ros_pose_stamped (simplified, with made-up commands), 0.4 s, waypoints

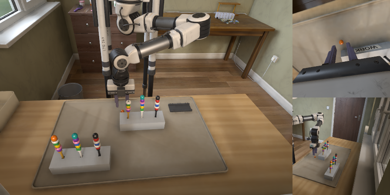R 585 -50 840, 0 0 -100, 0 100 0, 32. Base. Camera 1180 -34 1366, -76 12 -63, 11 99 5
pose: {position: {x: 0.5849, y: -0.0502, z: 0.8397}, orientation: {x: 0.000, y: 1.000, z: 0.001, w: 0.001}}
gripper: {position: 0.0322}
base: {forward: 0.0000, left: 0.0000, turn_left: 0.000}

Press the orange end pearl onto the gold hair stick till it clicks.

pose: {position: {x: 0.5838, y: -0.0511, z: 0.8327}, orientation: {x: 0.000, y: 1.000, z: 0.000, w: 0.001}}
base: {forward: -0.0003, left: 0.0001, turn_left: 0.000}
